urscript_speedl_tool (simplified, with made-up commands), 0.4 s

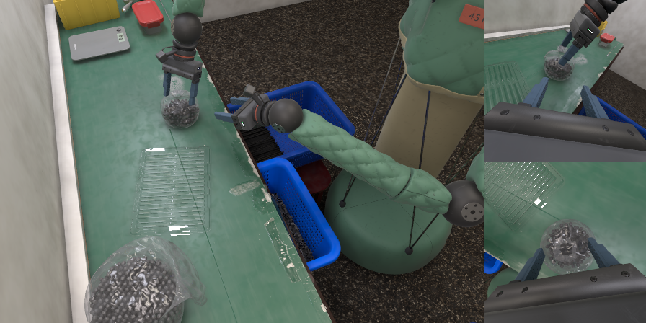R -203 806 910, -19 91 -36, -88 0 47, 84. L -51 774 822, -75 38 54, 59 0 81, 64. Camera 1614, -1 78 63, 100 1 0

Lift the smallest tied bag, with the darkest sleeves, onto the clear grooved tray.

right: speedl(in_tool([0.000, 0.000, 0.000, -0.01, 0.00, 0.00]), a=5)
right: rq_move(93)
left: speedl(in_tool([0.000, 0.000, 0.000, 0.00, 0.00, 0.00]), a=5)
left: rq_move(107)
